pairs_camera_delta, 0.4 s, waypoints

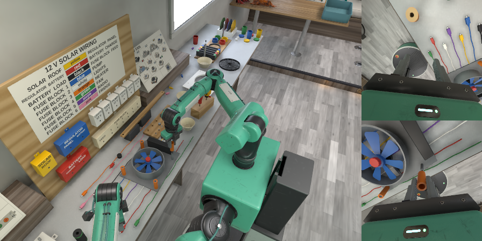R -48 129 1317, -1 71 70, 74 -47 48, 21. L -241 394 953, -1 72 70, -37 -65 66, 56. Base. Camera 1160, 1 -71 -70

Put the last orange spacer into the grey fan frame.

R: position x=+0 y=+27 z=+28 grip=-10 | L: position x=+0 y=+0 z=+0 rotation rx=-0.1 ry=+0.0 rz=+0.0 | base forward=+0 left=+0 turn_left=+0.0
